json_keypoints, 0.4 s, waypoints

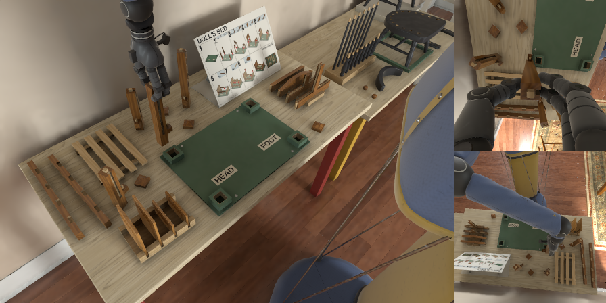R 837 -80 1065, 1 0 -100, -94 35 0, 26, tips 0 -25 176, 15 24 178, -15 24 178. Base. Camera 317 528 1694, 26 -59 -77, -91 -42 2
{"arm": {"points": [836.4, -80.0, 1184.5, 858.6, -87.6, 1064.6, 815.6, -71.5, 1064.4], "thumb": [0.0, -24.8, 175.8], "index": [15.2, 23.6, 177.7], "middle": [-15.2, 23.7, 177.8]}, "base": [0.0, 0.0, 0.000]}

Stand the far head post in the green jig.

{"arm": {"points": [799.2, -70.8, 1176.0, 813.2, -76.3, 1056.0, 784.5, -64.9, 1056.1], "thumb": [0.0, -3.6, 166.8], "index": [15.2, 5.6, 171.7], "middle": [-15.2, 6.5, 171.3]}, "base": [0.1, 0.2, 0.000]}
